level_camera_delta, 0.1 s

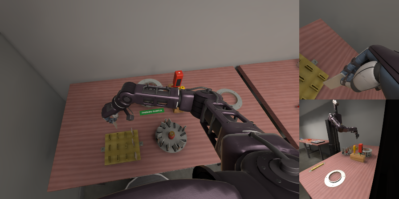R -167 579 269, 0 100 1, -99 0 -15, 0, tips 13 33 104, 20 44 106, 5 44 105, -8 34 49, -17 33 44. Base. Head -14 56. Camera 797, 0 83 55, 100 0 0

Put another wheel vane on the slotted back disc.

R552486511496504498500t502514495i498492497m499494497r500501499l500501499 B500500500
